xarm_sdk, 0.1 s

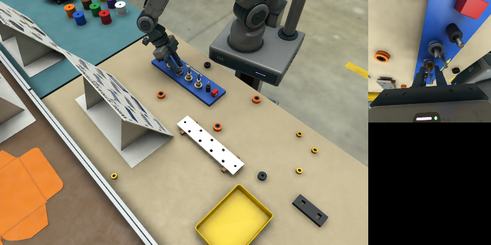R 367 -168 57, -5 51 -86, -99 -11 -1, 25. Base. Camera 1035 323 883, -45 -32 -83, -53 85 -4
arm.set_servo_cartesian([367.2, -167.7, 56.7, -179.6, 30.6, -83.5])
arm.set_gripper_position(195)
base.move(0.0, 0.0, 0.0)

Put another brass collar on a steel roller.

arm.set_servo_cartesian([369.0, -162.4, 73.6, -179.6, 30.5, -83.5])
base.move(-0.1, 0.0, 0.0)
